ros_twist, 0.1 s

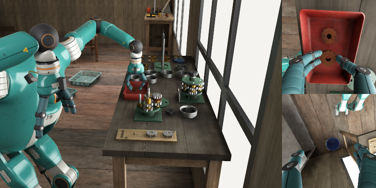R 387 -299 247, 1 1 -100, 0 100 1, 126, tips 0 -75 146, 12 74 147, -12 74 147. L 347 468 42, 0 0 -100, 96 27 0, 34, tips 0 25 144, 12 -25 146, -12 -27 146. Base. Camera 841 -865 633, -30 86 -41, 94 33 1

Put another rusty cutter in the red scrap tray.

right_twist: {linear: {x: 0.000, y: 0.000, z: 0.000}, angular: {x: 0.00, y: 0.00, z: 0.00}}
right_gripper: {position: 0.126}
right_thumb: {thumb_x: 0.000, thumb_y: 0.000, thumb_z: 0.000}
right_index: {index_x: 0.000, index_y: 0.000, index_z: 0.000}
right_middle: {middle_x: 0.000, middle_y: 0.000, middle_z: 0.000}
left_twist: {linear: {x: 0.007, y: 0.005, z: -0.052}, angular: {x: 0.00, y: 0.00, z: 0.00}}
left_gripper: {position: 0.019}
left_thumb: {thumb_x: 0.000, thumb_y: 0.000, thumb_z: 0.000}
left_index: {index_x: 0.000, index_y: 0.000, index_z: 0.000}
left_middle: {middle_x: 0.000, middle_y: 0.000, middle_z: 0.000}
cmd_vel: {linear: {x: 0.000, y: 0.000}, angular: {z: 0.00}}
